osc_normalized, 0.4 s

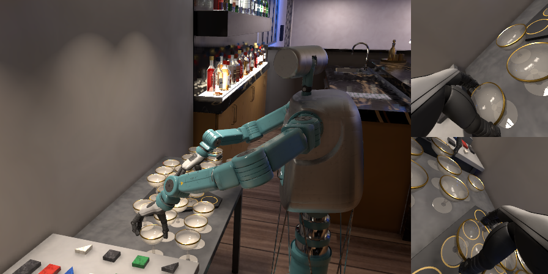R 541 45 110, 3 -2 -100, 80 60 1, 80, tips 15 -1 125, 21 96 125, 4 93 125. L 547 433 99, -1 1 -100, -100 0 1, 83, tips 16 3 124, 21 -96 125, 4 -95 125. Base. Camera 81 1377 783, 27 -91 -31, -96 -28 1

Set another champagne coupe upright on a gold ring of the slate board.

[-0.001, 0.002, -0.007, 0.000, 0.000, 0.000, -0.85, -0.001, -0.045, -0.002, 0.000, 0.033, -0.001, -0.001, 0.040, 0.000, 0.001, -0.001, -0.004, 0.000, 0.000, 0.000, -0.36, 0.000, -0.080, 0.005, 0.001, 0.050, 0.006, 0.000, 0.019, 0.000, 0.000, 0.000, 0.000]
